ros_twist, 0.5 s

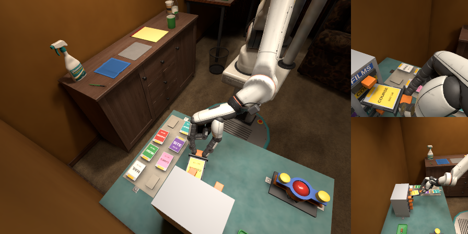R 685 64 162, 57 17 -80, 30 -95 2, 7, tips 22 46 177, 22 85 178, 10 64 89, -14 61 79, -31 59 72. Base. Camera 939 200 719, -46 -43 -78, -61 79 -7

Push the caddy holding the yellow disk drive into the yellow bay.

twist: {linear: {x: 0.052, y: 0.035, z: 0.000}, angular: {x: 0.02, y: 0.01, z: -0.36}}
gripper: {position: 0.000}
thumb: {thumb_x: 0.000, thumb_y: 0.000, thumb_z: 0.000}
index: {index_x: 0.000, index_y: 0.000, index_z: 0.000}
middle: {middle_x: 0.000, middle_y: 0.000, middle_z: 0.000}
ring: {ring_x: 0.000, ring_y: 0.000, ring_z: 0.000}
little: {little_x: 0.000, little_y: 0.000, little_z: 0.000}
cmd_vel: {linear: {x: 0.000, y: 0.000}, angular: {z: 0.000}}
